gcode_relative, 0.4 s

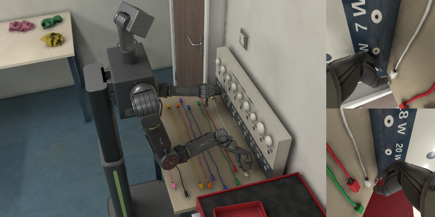R 508 -283 43, 0 -72 -69, 100 -1 0, 11, tips 12 23 105, 13 56 106, 5 37 62, -8 34 55, -18 33 50. L 543 289 45, 1 72 -70, -100 1 0, 10, tips 13 -23 104, 13 -55 105, 5 -37 62, -8 -34 56, -18 -32 50. Base. Camera -55 -1282 1440, 13 73 -67, 97 -23 -6

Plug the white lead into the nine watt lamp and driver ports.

T1 G91 G1 X0.3 Y-2.6 Z-23.5 A0.0 B0.2 C-1.5 S9.0
T2 G91 G1 X-0.5 Y3.4 Z-23.9 A0.1 B0.1 C-1.9 S9.3
T2 M100 (thumb) 0.1 1.3 0.0
T2 M100 (index) 0.2 -1.4 0.1
